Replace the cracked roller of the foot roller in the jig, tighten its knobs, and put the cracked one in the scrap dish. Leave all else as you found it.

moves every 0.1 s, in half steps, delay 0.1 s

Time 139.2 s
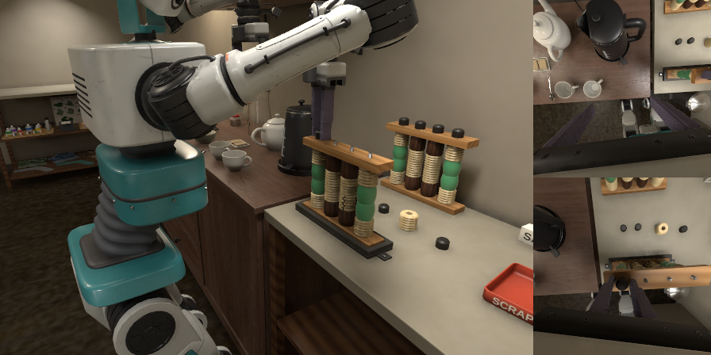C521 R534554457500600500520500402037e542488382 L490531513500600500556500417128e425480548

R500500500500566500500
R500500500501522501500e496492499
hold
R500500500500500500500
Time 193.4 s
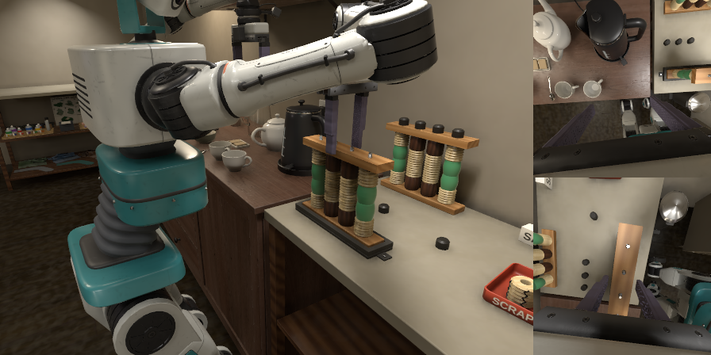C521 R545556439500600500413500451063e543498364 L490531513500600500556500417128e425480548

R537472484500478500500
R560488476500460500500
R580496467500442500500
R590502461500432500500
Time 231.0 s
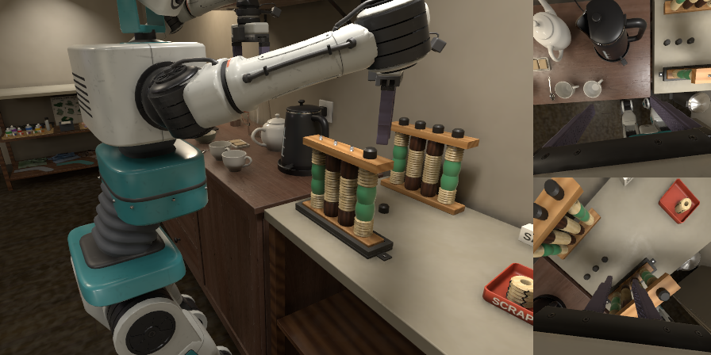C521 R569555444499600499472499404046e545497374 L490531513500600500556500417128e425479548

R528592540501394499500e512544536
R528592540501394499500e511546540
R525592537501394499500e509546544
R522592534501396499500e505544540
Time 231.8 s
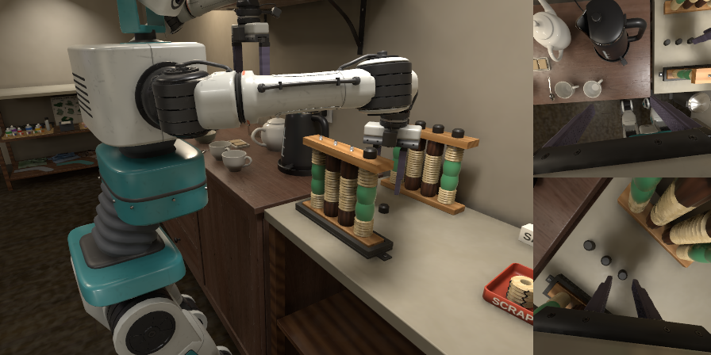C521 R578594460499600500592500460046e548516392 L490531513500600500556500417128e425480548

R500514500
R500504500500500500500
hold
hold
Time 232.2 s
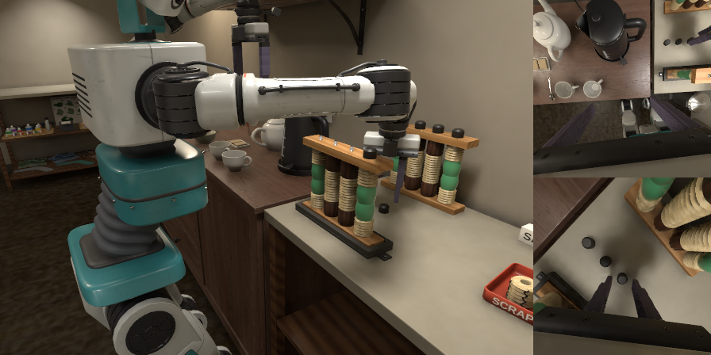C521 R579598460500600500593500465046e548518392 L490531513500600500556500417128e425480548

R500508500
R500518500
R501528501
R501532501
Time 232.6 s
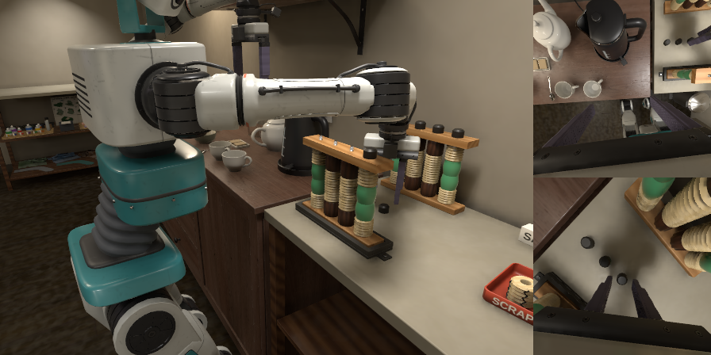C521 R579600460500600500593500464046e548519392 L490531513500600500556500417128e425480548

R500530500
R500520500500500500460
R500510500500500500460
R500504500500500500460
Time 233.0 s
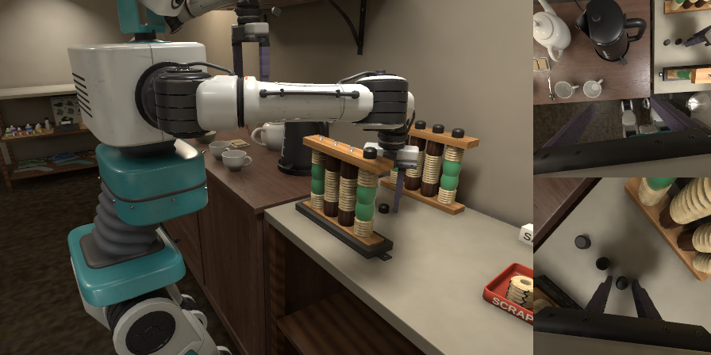C521 R579606460500600500594500465046e548523393 L490531513500600500556500417128e425480548

hold
hold
R500500500500500500473
hold
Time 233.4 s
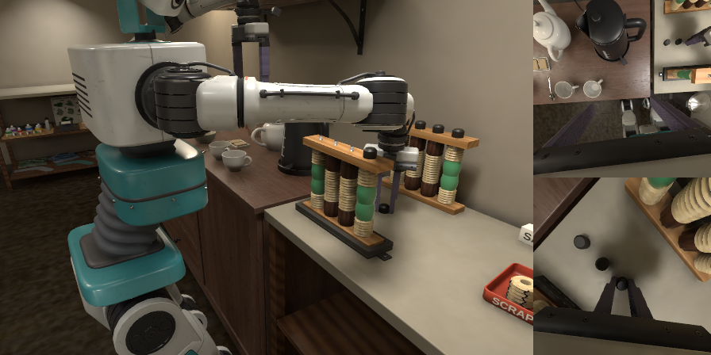C521 R579606460500600500594500465027e548523393 L490531513500600500556500417128e425480548

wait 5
R500488500
R500474500
R499452499e503472492
R496436496500496500500e500464486
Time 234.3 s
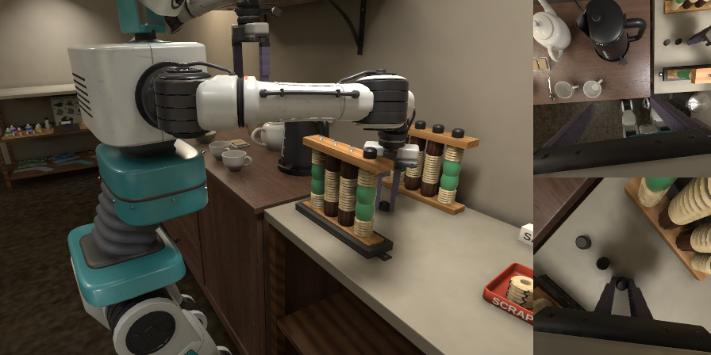C521 R579604460500600500594500465027e548522393 L490531513500600500556500417128e425480548

R492426494500476500500e499460482
R486424488500452500500
R483426486500424500500
R480428483499400501500
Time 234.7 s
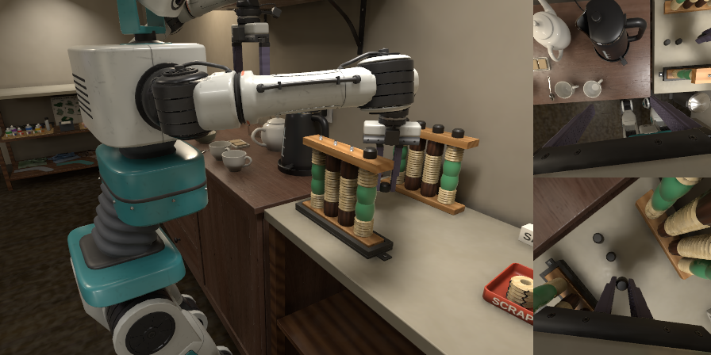C521 R577588458501600500599500483027e548513389 L490531513500600500556500417128e425480548

R479428481499392501500e496470476
R476430481499390501500e495470474
R475430480500388500500e496474479
R476430478500388500500e495476477
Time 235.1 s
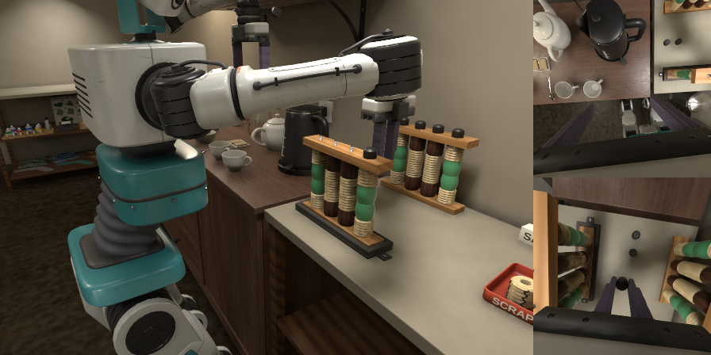C521 R572572454500600500581500558027e548507383 L490531513500600500556500417128e425480548

R476430478500390500500e495476480
R475432477499390501500e495480483
R471438475499390501500e493482479
R465446470500390500500e493486473
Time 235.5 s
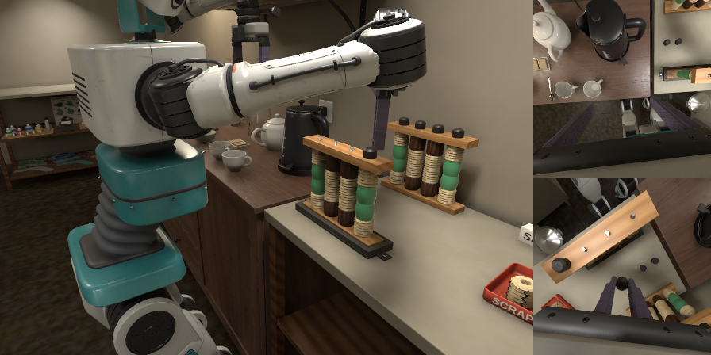C521 R567557449500600500510500600027e546502378 L490531513500600500556500417128e425479548

R460456464500390500500e493494467
R455468462499392501500e494500465
R453484460499412501500e494504462
R450496457499438501500e492508457
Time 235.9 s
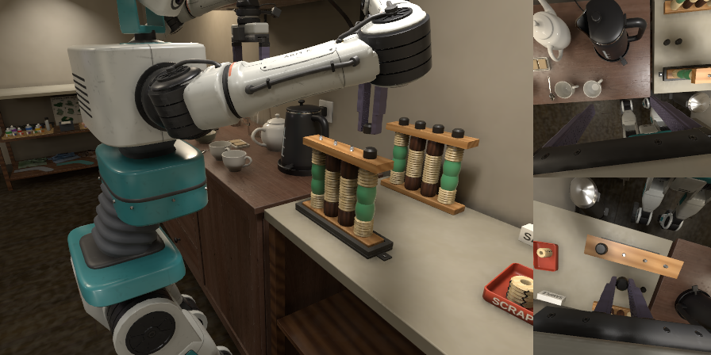C521 R558547442500600500433500574027e545501371 L490531513500600500556500417128e425480548

R454508461499468501500e491508459
R465514470
R482520484
R493522496500500500500
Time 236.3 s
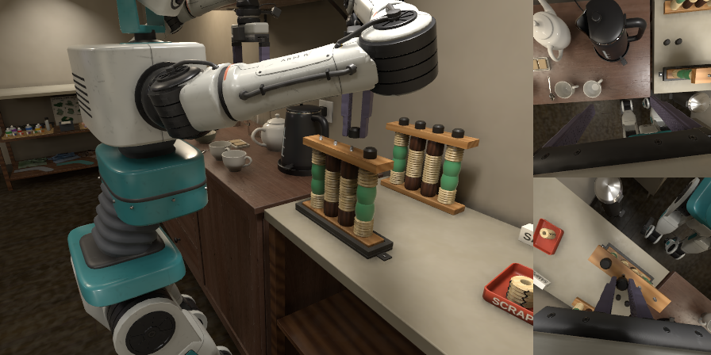C521 R549548433500600500414500551027e543502362 L490531513500600500556500417128e425480548

R500514500
R500504500
hold
hold
R501506501
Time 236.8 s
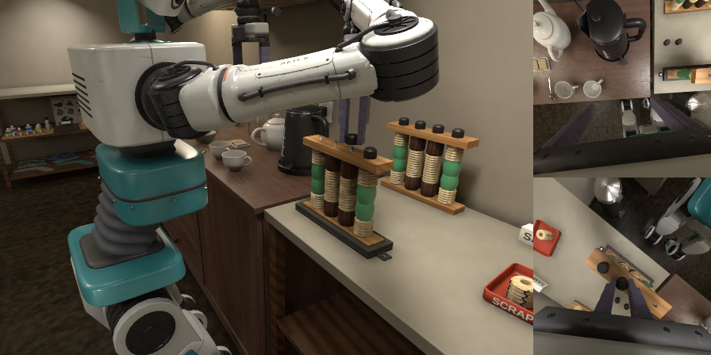C521 R548551433501600500414500551027e543504361 L490531513500600500556500417128e425480548

R500512503
R499516501
R500514500
hold
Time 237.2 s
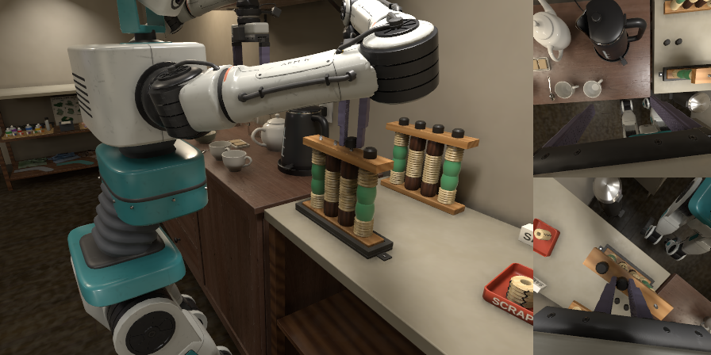C521 R548553433501600500414500551027e543504361 L490531513500600500556500417128e425480548

hold
R500510500500500503500
hold
R500508500
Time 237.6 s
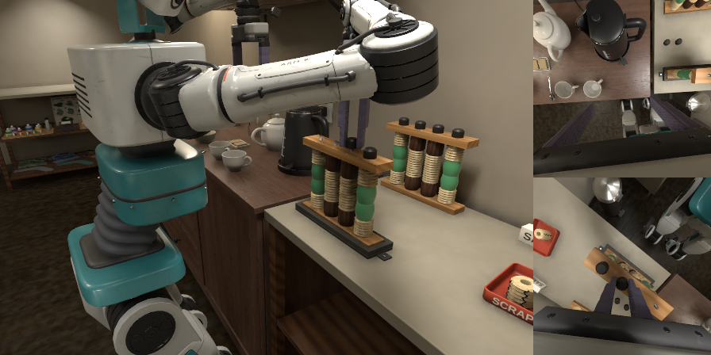C521 R548553433500600500414500551027e543505360 L490531513500600500556500417128e425480548

R500498500
R499498501
hold
R499500501
R499504501
R500506500
hold
R500506503
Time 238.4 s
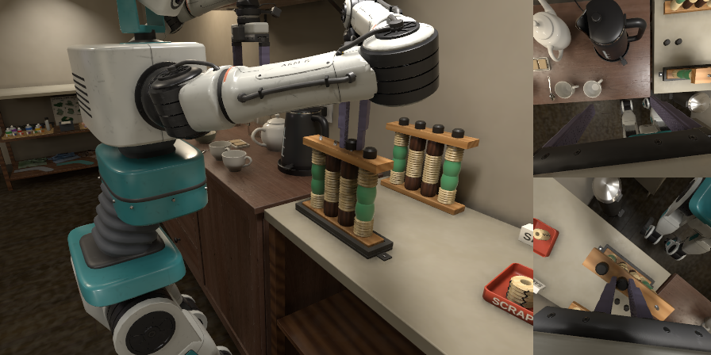C521 R548553433500600500414500551027e543505360 L490531513500600500556500417128e425480548

R500506500
R500506497
R499504499
R497504500
hold
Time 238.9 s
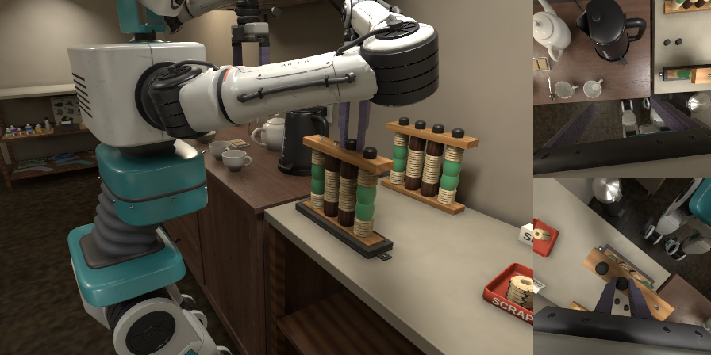C521 R548553433500600500414500551027e543505360 L490531513500600500556500417128e425480548

R499506501
R497504503
R499504504
R500504503
hold
R503506503
R503504503
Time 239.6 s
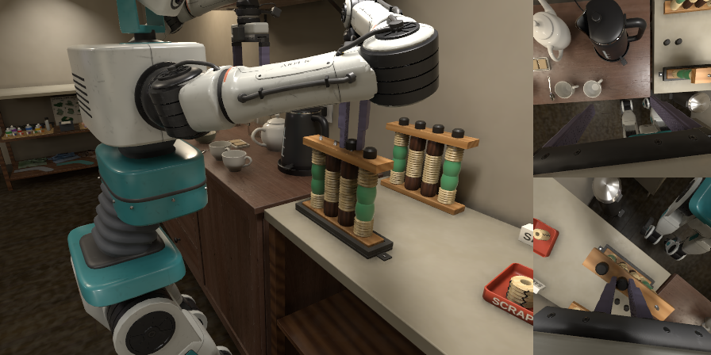C521 R548553433500600500414500551027e543505361 L490531513500600500556500417128e425480548

R503504500
hold
R501506499
R501506496
R500504494
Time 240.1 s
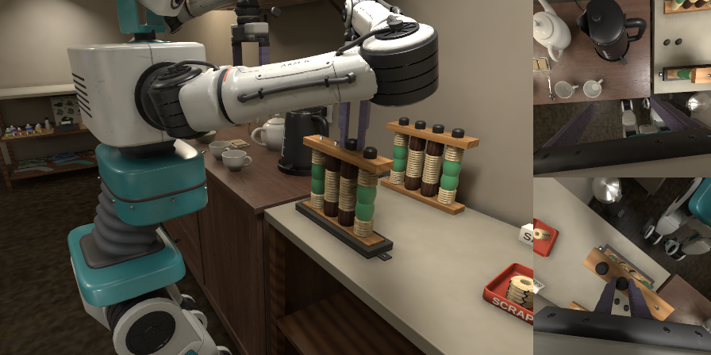C521 R548553433500600500414500551027e543505360 L490531513500600500556500417128e425480548

hold
R500506494
R497506494
hold
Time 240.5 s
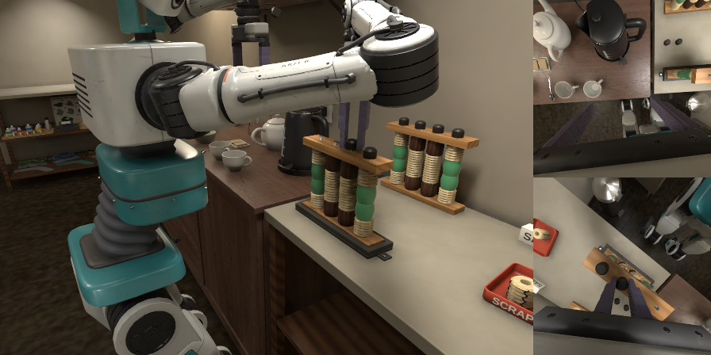C521 R548553433500600501414500551027e543505360 L490531513500600500556500417128e425480548

R497506494
R496506496
R496506499
R497506500
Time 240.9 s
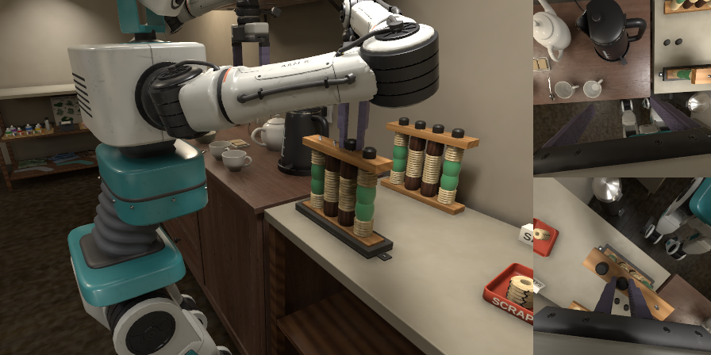C521 R547553433501600501414500551027e543505360 L490531513500600500556500417128e425480548

R499504501
R497506503
R497506506
R497504506
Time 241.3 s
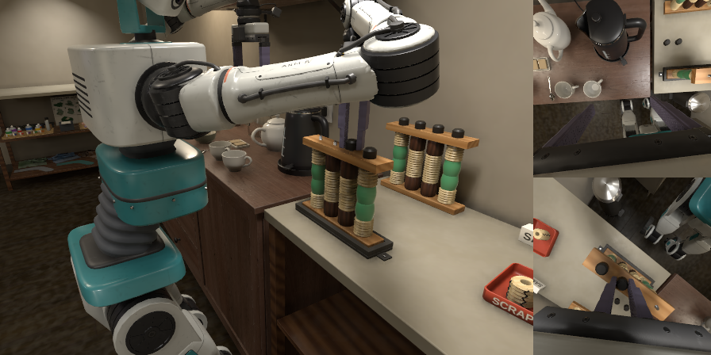C521 R548553433500600500414500551027e543505360 L490531513500600500556500417128e425480548

R497504506
R499506504
R500504503
R501504501
R501504499
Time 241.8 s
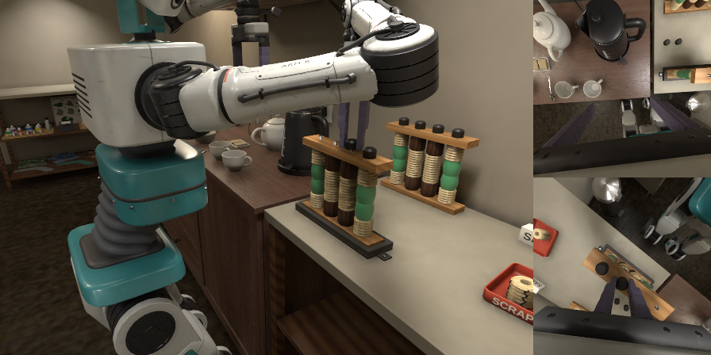C521 R548553433500600500414500551027e543505361 L490531513500600500556500417128e425480548

R501506499
R503506497
R503504497500502500500
R501506496
R503506497
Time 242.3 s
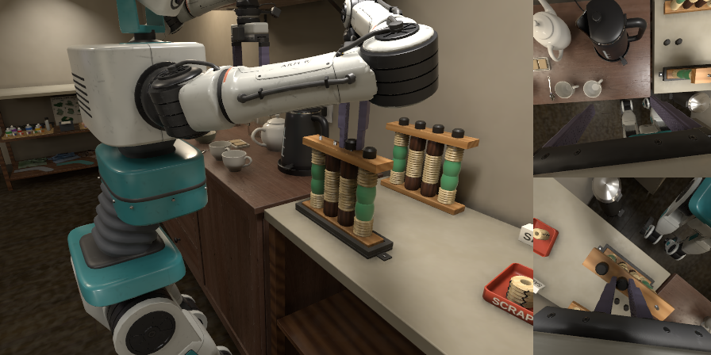C521 R548553433500600500414500552027e543505360 L490531513500600500556500417128e425480548

R506504497
hold
R506506494
R507506493
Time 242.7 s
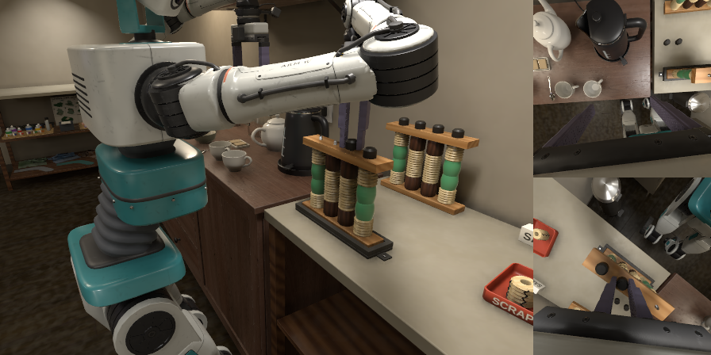C521 R548553433500600501414500552027e543506360 L490531513500600500556500417128e425480548

R510506493
R501502499500500500500
hold
hold
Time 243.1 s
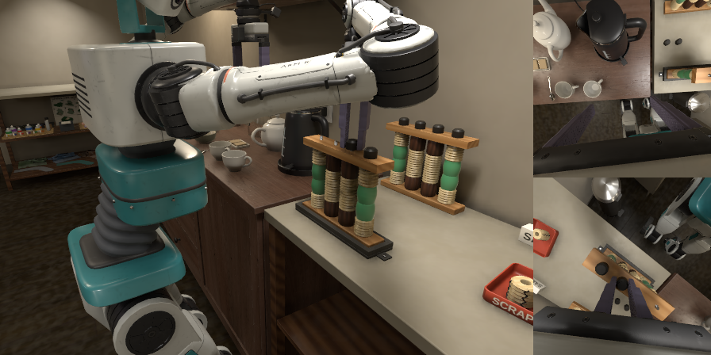C521 R548553433500600501414500552027e543506360 L490531513500600500556500417128e425480548

hold
hold
R500502500499518501500
R500504500499540501500
R500504500499572501500
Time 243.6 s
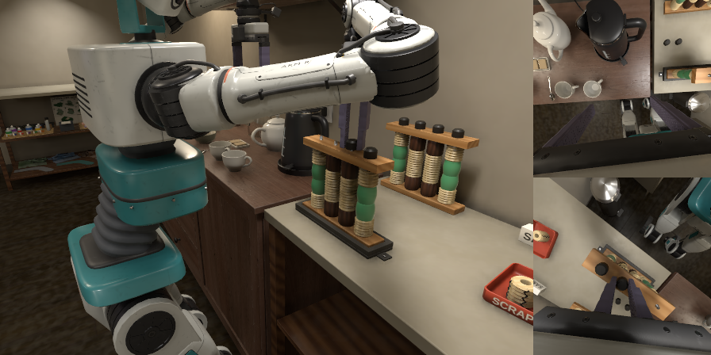C521 R548553433500600500417500556027e543506360 L490531513500600500556500417128e425480548

R500504500499602501500e497490497
R500504500500614500500
R500504500500616500500
R500504500499618501500
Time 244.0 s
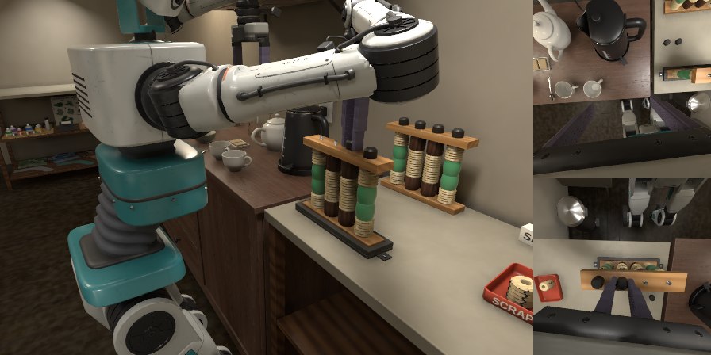C521 R548554433500600500472500596026e543504360 L490531513500600500556500417128e425480548

R500504500499618501500e497488500
R500504500500618500500
R500504500500618500500
R500504500499618501500e497490500
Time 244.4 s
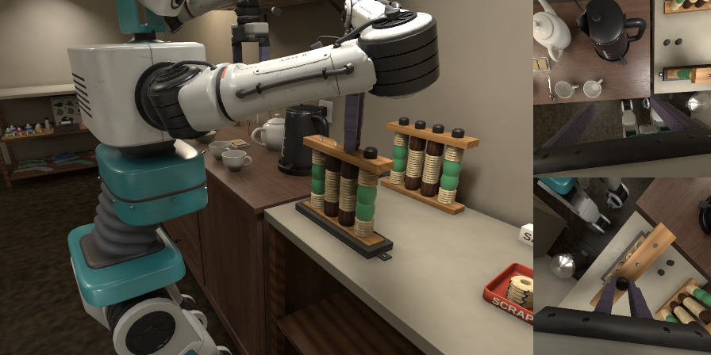C521 R548554433500600500557500582026e542502360 L490531513500600500556500417128e425480548

R500504500499618501500
R500504500500618500500
R500504500500616500500e497490497
R500504500499616501500
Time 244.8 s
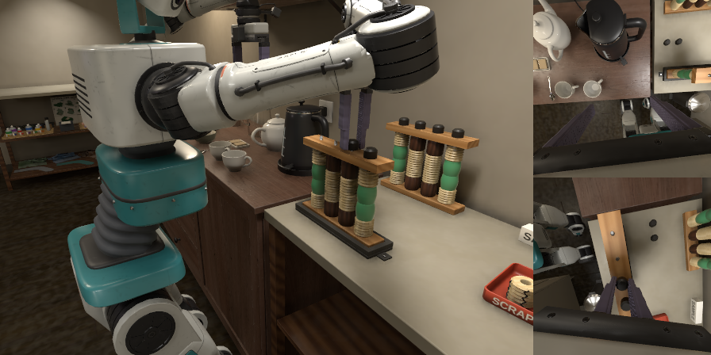C521 R548554433500600500600500507026e542501359 L490531513500600500556500417128e425480548

R500504500500618500500
R500504500500618500500e496490499
R500504500500618500500
R500504500500618500500
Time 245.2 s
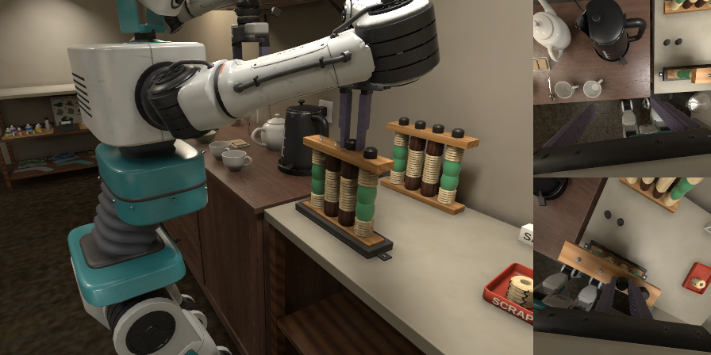C521 R548554433500600500569500427026e541498359 L490531513500600500556500417128e425480548

R500504500500618500500e496488499
R500504500500616500500
R500504500500616500500
R500504500500618500500e494488497
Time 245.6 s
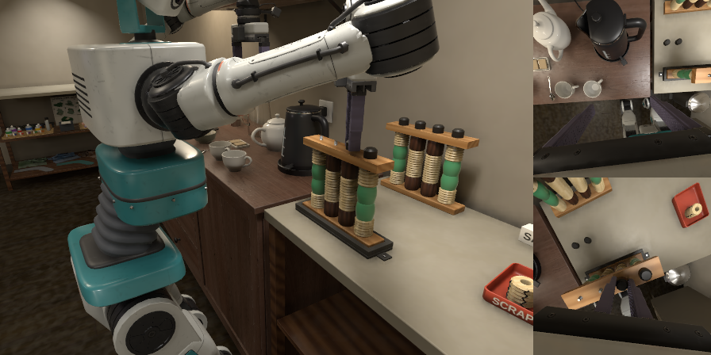C521 R548554433500600500487500401026e540496359 L490531513500600500556500417128e425480548

R500504500500618500500
R500504500500618500500
R500504500500610500511e494486497
R500502500500568500500
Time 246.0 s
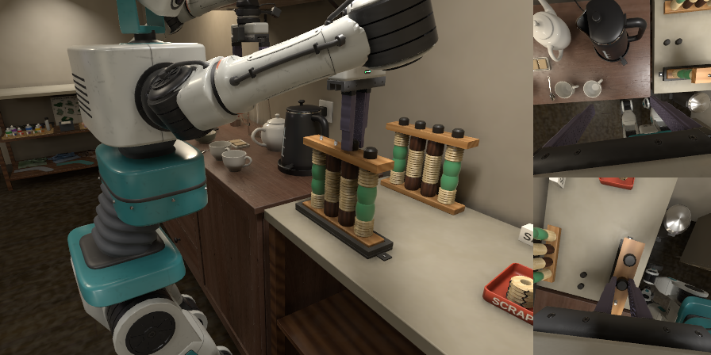C521 R548554433500600500415500448026e539494359 L490531513500600500556500417128e425480548

R500502500500516500500
R500500500500454500500
R500500500500408500500
R500500500500388500500
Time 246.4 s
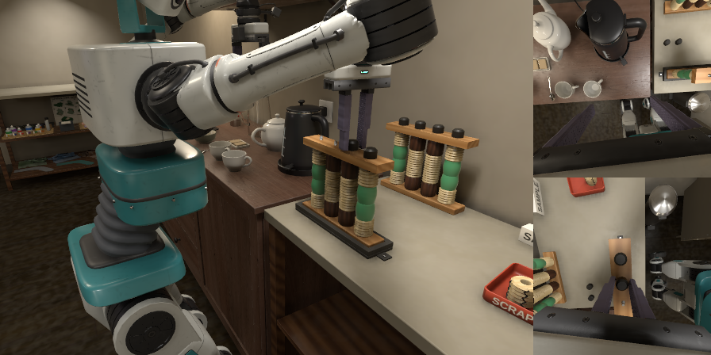C521 R548554433500600500408500461038e539493359 L490531513500600500556500417128e425480548

R500500500500384500500e503508500
R500500500500386500500
R500500500500386500500
R500500500500386500500e504510501
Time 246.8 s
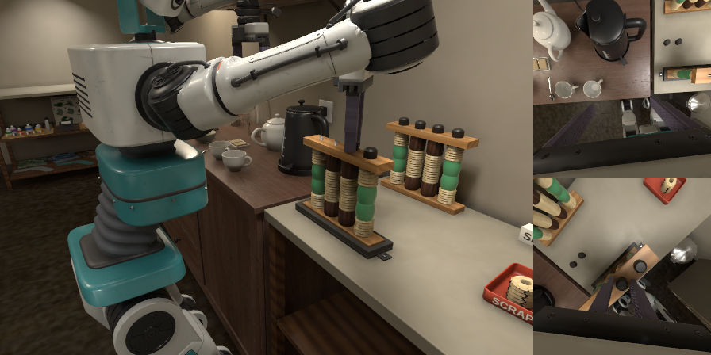C521 R548554433500600500470500405037e540495359 L490531513500600500556500417128e425480548

R500500500500386500500
R500500500500384500500
R500500500500384500500e503508503
R500500500500386500500
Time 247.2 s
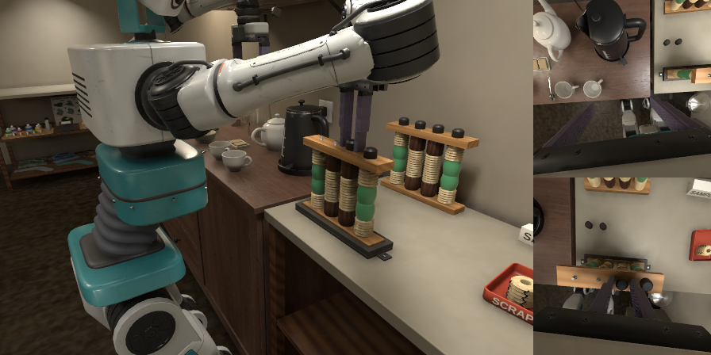C521 R548554433500600500554500416037e541498359 L490531513500600500556500417128e425480548

R500500500500386500500
R500502500500386500500e503506503
R500502500500386500500
R500500500500384500500
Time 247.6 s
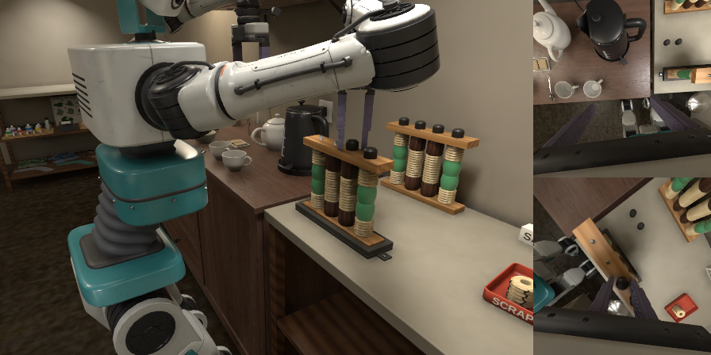C521 R548554433500600500599500487037e542500359 L490531513500600500556500417128e425480548

R500500500500384500500e503508503
R500500500500386500500
R500500500500386500500
R500500500500386500500e501504501
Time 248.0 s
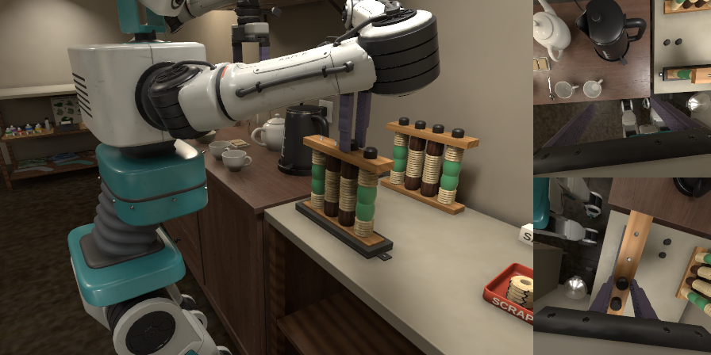C521 R548554433500600500573500568037e542502360 L490531513500600500556500417128e425480548

R500500500500386500500
R500500500500384500500
R500500500500384500500
R500500500501386501500e501506499
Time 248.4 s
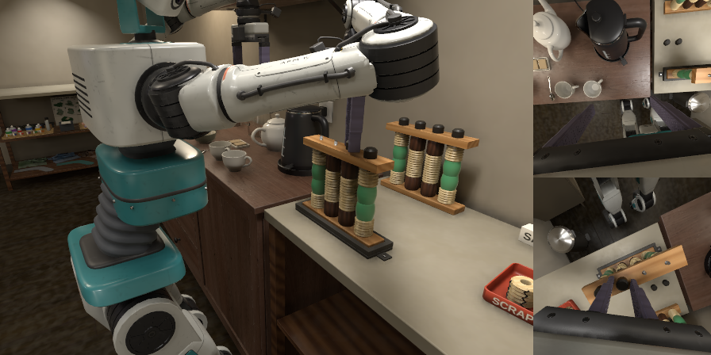C521 R548554433500600500494500600037e543504360 L490531513500600500556500417128e425480548

R500500500500394500463
R500500500501434499500
R500500500500476500500
R500500500
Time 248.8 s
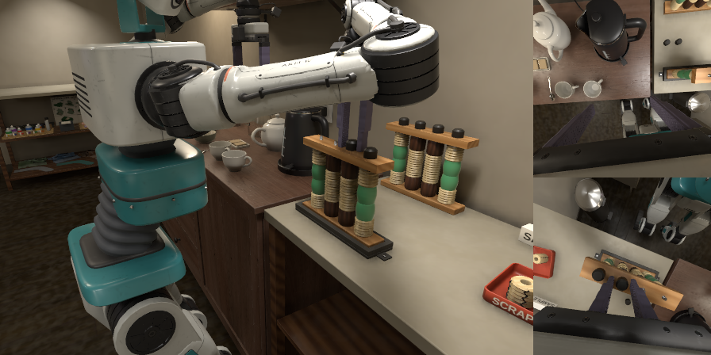C521 R548554433500600500430500571030e543505360 L490531513500600500556500417128e425479548

hold
hold
R500500500500550500500
R500500500500598500500e497492497
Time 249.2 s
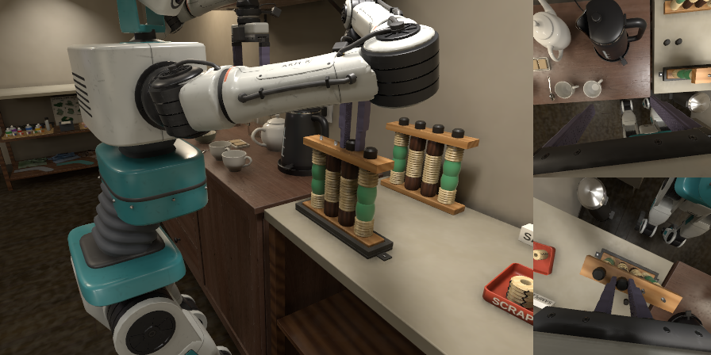C521 R548554433500600500432500574026e543505360 L490531513500600500556500417128e425479548

R500500500500614500500
R500500500500614500500
R500500500500614500500e496488496
R500500500500616500500
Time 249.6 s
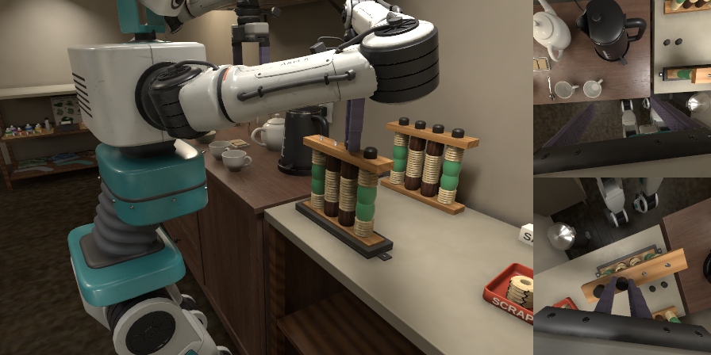C521 R548554433500600500511500599026e543504360 L490531513500600500556500417128e425480548

R500500500500616500500
R501500499500614500500e497490497
R501500499500614500500
R501500499500616500500
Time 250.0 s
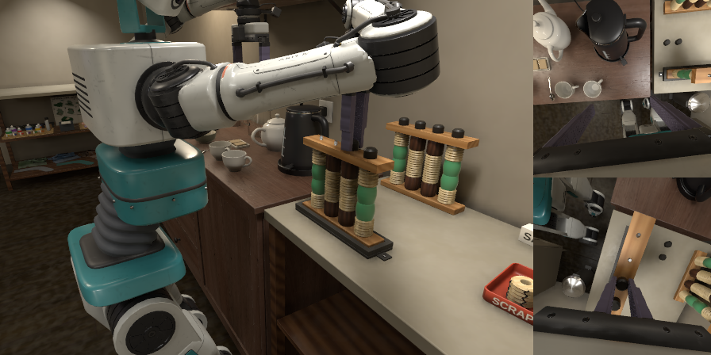C521 R548554433500600500584500555026e542502360 L490531513500600500556500417128e425479548

R501500499500616500500e496488499
R499500499500614500500
R499500499500614500500
R499500499499616501500e497490500
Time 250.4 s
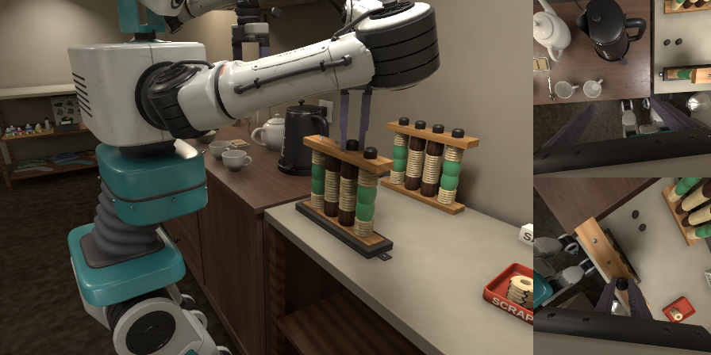C521 R548554433500600500596500471026e542500359 L490531513500600500556500417128e425480548

R500500500499616501500
R499500499500614500500
R499500499500614500500e494486497
R499500499499614501500
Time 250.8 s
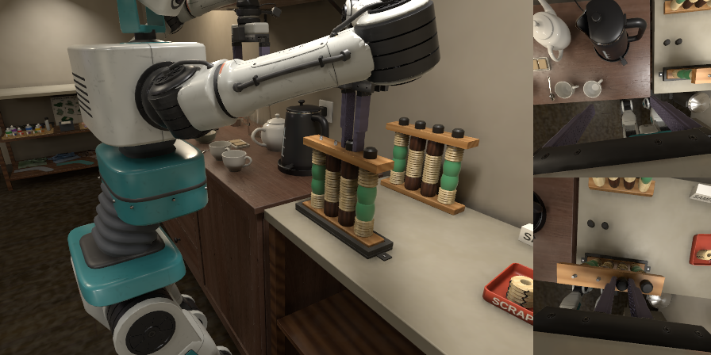C521 R548554433500600501539500408026e541498359 L490531513500600500556500417128e425480548

R499500499499614501500
R499500499499616501500e496488501
R499500499499616501500
R499500499499614501500
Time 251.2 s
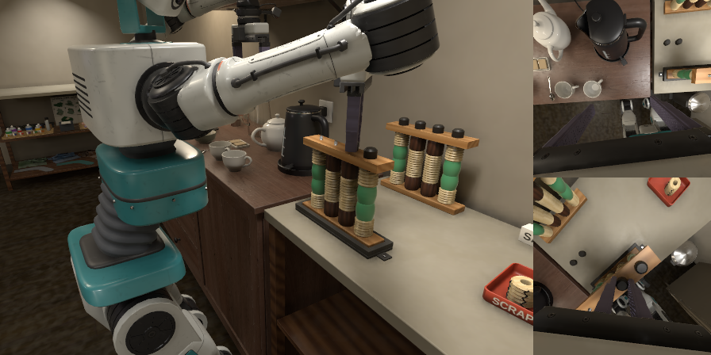C521 R548554433500600500454500411026e540495359 L490531513500600500556500417128e425480548

R500500500499614501500e496486501
R500500500500608500511
R500500500500568500500
hold
